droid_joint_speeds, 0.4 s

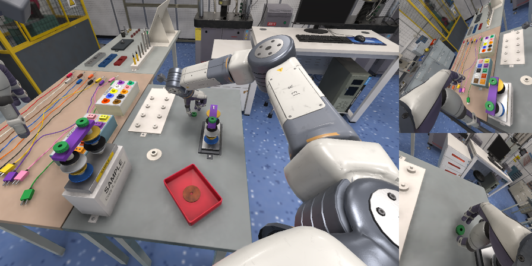R joints 99 38 -126 69 -109 74 -69, 668 -411 32, 0 0 -100, 31 -95 0, 38, tips 15 21 124, 24 74 125, 6 74 125, -10 40 66, -21 39 60. L joints 105 29 -72 106 73 -101 73, 523 63 328, 0 0 -100, -100 0 0, 96, tips 15 12 123, 21 -106 124, 4 -106 125, -13 -107 122, -28 -104 102. Torso joints 604. Base. Head -36 45. Camera 116 -48 539, 58 -42 -70, -58 -81 0

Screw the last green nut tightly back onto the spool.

[-0.09, 0.00, 0.07, -0.03, -0.07, -0.01, 0.01, 0.60, 0.000, 0.000, 0.000, 0.000, 0.000, 0.000, 0.000, 0.000, 0.000, 0.000, 0.000, 0.000, 0.000, 0.000, 0.000, 0.00, 0.00, 0.00, 0.00, 0.00, 0.00, 0.00, 0.00, 0.000, 0.000, 0.000, 0.000, 0.000, 0.000, 0.000, 0.000, 0.000, 0.000, 0.000, 0.000, 0.000, 0.000, 0.000, 0.001, 0.000, 0.000, 0.000, 0.00, 0.00]
